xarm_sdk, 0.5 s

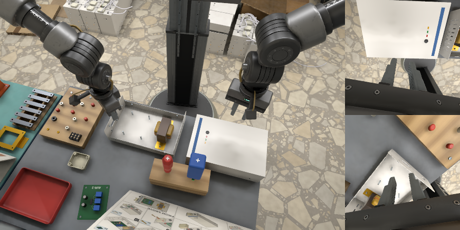R 467 -216 113, 0 0 -100, -70 -71 0, 28. L 459 207 193, 0 0 -100, -32 -95 0, 26. Base. Camera 844 47 794, -50 -6 -86, -13 99 0
right.set_servo_cartesian([467.4, -216.0, 113.2, -179.8, 0.2, -44.4])
right.set_gripper_position(220)
left.set_servo_cartesian([459.4, 207.2, 193.1, 179.8, 0.1, -18.9])
left.set_gripper_position(200)
base.move(0.0, 0.0, 0.0)

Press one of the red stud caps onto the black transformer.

right.set_servo_cartesian([465.3, -327.3, 96.2, -179.7, 0.3, -12.3])
left.set_servo_cartesian([459.7, 206.1, 193.3, 179.9, 0.2, -18.9])
